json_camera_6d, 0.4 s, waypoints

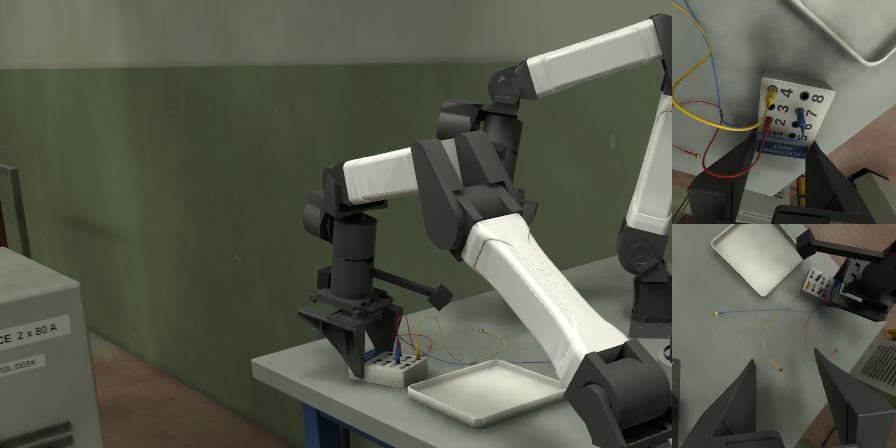R 211 30 1512, -19 97 -13, -98 -19 3, 75. L 51 188 1446, -5 95 30, -61 21 -76, 60. Camera 491, -9 -98 -20
{"right": {"position": [0.211, 0.030, 1.512], "rotation": [-0.006, -0.131, -0.991, -0.982, -0.189, 0.030], "gripper": 0.075}, "left": {"position": [0.051, 0.188, 1.446], "rotation": [0.788, 0.223, -0.574, -0.614, 0.207, -0.762], "gripper": 0.060}}

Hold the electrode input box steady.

{"right": {"position": [0.211, 0.030, 1.512], "rotation": [-0.006, -0.131, -0.991, -0.981, -0.190, 0.031], "gripper": 0.075}, "left": {"position": [0.054, 0.187, 1.446], "rotation": [0.750, 0.239, -0.617, -0.660, 0.204, -0.723], "gripper": 0.050}}
